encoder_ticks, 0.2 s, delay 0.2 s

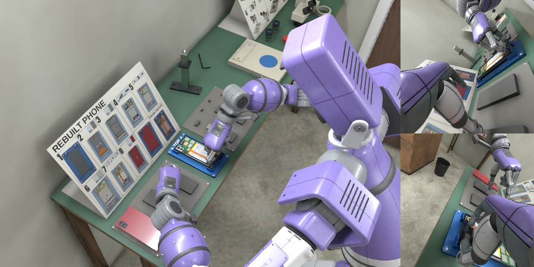R joints 71 28 -50 107 69 -76 -24, 446 8 23, 0 2 -100, 12 99 2, 19, tips 17 23 107, 17 69 108, 6 45 65, -10 42 58. L joints 60 69 -47 109 112 -25 -68, 520 194 58, 47 -27 -84, -31 84 -44, 55, tips 15 1 125, 15 -94 126, 6 -44 74, -10 -40 66. Torso joints 407. Base. Camera 87 708 1159, 32 -52 -79, -85 -53 0
2861,2369,1474,3268,2832,1182,1770,19,17,23,107,17,69,108,6,45,65,-10,42,58,2729,2832,1513,3286,3319,1761,1275,55,15,1,125,15,-94,126,6,-44,74,-10,-40,66,407,0,0,2048

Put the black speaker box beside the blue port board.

2861,2366,1472,3258,2838,1184,1754,4,16,25,105,18,64,106,6,45,65,-10,41,58,2729,2832,1513,3286,3319,1761,1275,55,15,1,125,15,-95,126,6,-44,74,-10,-40,66,407,0,0,2048
